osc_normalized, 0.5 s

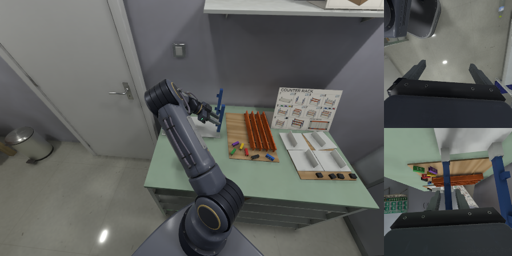R 344 -575 144, -62 -54 -57, 66 -75 0, 37. L 90 441 252, 0 0 -100, -34 94 0, 110. Base. Head -45 48. Camera 27 -56 743, 47 -47 -75, -71 -71 0

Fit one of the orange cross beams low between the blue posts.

[0.171, 0.157, 0.368, -0.010, -0.127, -0.120, 0.32, 0.000, 0.000, 0.000, 0.000, 0.000, 0.000, -1.00, 0.000, 0.000, 0.000, 0.000, 0.000]
